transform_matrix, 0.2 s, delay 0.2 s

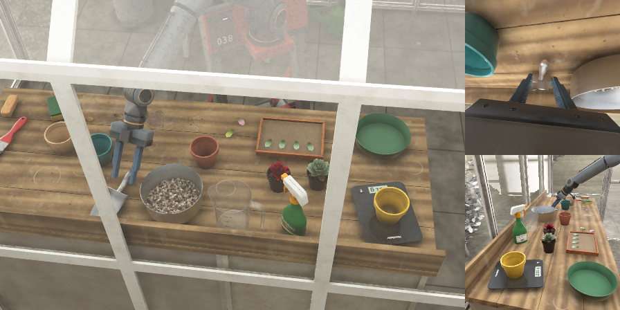R 518 -699 53, 44 -44 -78, 71 70 0, 52. Camera 1729 -769 1522, -60 22 -77, 38 92 -4
matrix: -0.548 0.713 0.438 0.518 0.558 0.701 -0.443 -0.699 -0.623 0.001 -0.782 0.053; gripper: 0.052

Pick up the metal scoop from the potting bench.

matrix: -0.547 0.713 0.438 0.526 0.557 0.701 -0.445 -0.707 -0.624 0.001 -0.781 0.040
